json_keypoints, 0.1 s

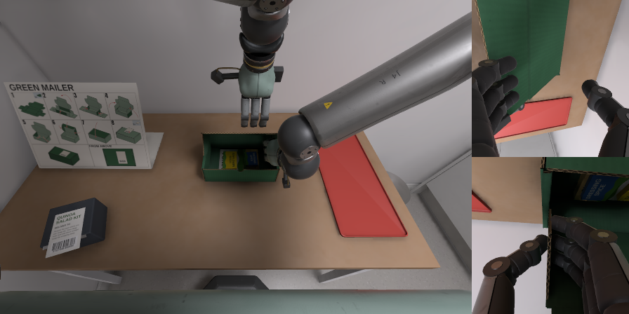R 537 -133 930, 73 -1 -68, -9 99 -11, 0, tips 0 -10 144, 23 8 147, 0 6 147, -23 4 146. L 552 -48 1075, 27 0 -96, 96 -1 27, 74, tips 0 47 145, 23 -45 147, 0 -45 147, -23 -45 147. Base. Head 0 52. Camera 130 -3 1406, 61 0 -79, 0 -100 0
{"right": {"points": [449.2, -131.9, 1011.4, 538.1, -142.6, 931.0, 536.3, -122.8, 928.8], "thumb": [0.0, -9.5, 144.4], "index": [23.0, 8.0, 147.0], "middle": [0.0, 5.5, 146.7], "ring": [-23.0, 4.0, 145.6]}, "left": {"points": [520.1, -47.4, 1190.4, 597.7, -48.2, 1087.4, 507.0, -47.4, 1062.1], "thumb": [0.0, 46.7, 145.0], "index": [23.0, -45.4, 146.6], "middle": [0.0, -45.2, 146.8], "ring": [-23.0, -45.3, 146.6]}, "base": [0.0, 0.0, 0.000], "head": [-0.003, 0.909]}

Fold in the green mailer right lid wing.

{"right": {"points": [449.1, -131.2, 1011.8, 538.0, -142.3, 931.3, 536.1, -122.5, 928.9], "thumb": [0.0, 10.4, 133.8], "index": [23.0, -11.1, 137.0], "middle": [0.0, -6.3, 140.8], "ring": [-23.0, 2.1, 144.9]}, "left": {"points": [522.0, -57.1, 1180.6, 599.4, -58.2, 1077.4, 507.9, -56.1, 1052.4], "thumb": [0.0, 47.1, 145.0], "index": [23.0, -45.7, 146.6], "middle": [0.0, -45.6, 146.8], "ring": [-23.0, -45.6, 146.6]}, "base": [-0.1, 0.0, 0.000]}
